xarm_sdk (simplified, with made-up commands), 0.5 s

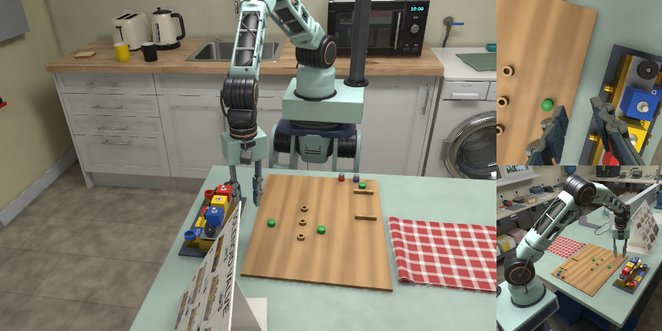R 595 -97 116, 1 0 -100, 56 -83 0, 34. Base. Camera 1386 148 709, -82 -25 -51, -26 96 -5
arm.set_servo_cartesian([594.6, -97.2, 116.2, 179.8, -0.2, 33.9])
arm.set_gripper_position(211)
base.move(0.0, 0.0, 0.0)

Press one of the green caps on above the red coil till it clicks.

arm.set_servo_cartesian([556.4, -54.3, 78.9, 179.6, -0.1, 50.7])
base.move(-0.1, -0.1, 0.0)
